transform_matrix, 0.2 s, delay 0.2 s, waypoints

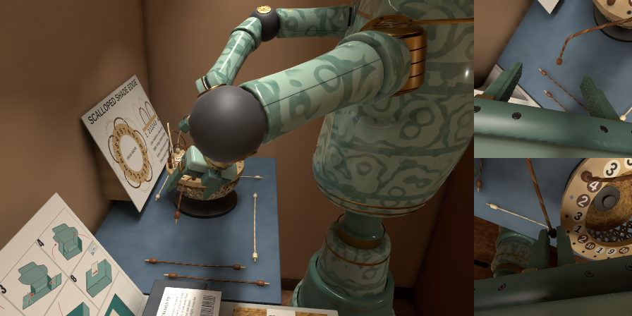R 378 68 190, -8 -7 -99, 81 -59 -2, 12. L 406 215 193, 57 -10 -81, -70 -58 -42, 85. Base. Camera 92 882 651, 26 -85 -46, -95 -30 3
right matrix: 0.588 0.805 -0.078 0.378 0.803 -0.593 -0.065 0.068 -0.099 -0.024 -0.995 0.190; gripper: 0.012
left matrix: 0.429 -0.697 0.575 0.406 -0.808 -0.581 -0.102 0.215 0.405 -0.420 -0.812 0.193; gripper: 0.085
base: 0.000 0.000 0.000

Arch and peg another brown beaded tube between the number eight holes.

right matrix: 0.588 0.805 -0.083 0.378 0.802 -0.593 -0.068 0.068 -0.104 -0.026 -0.994 0.189; gripper: 0.000
left matrix: 0.426 -0.696 0.578 0.409 -0.810 -0.578 -0.100 0.214 0.404 -0.426 -0.810 0.185; gripper: 0.045
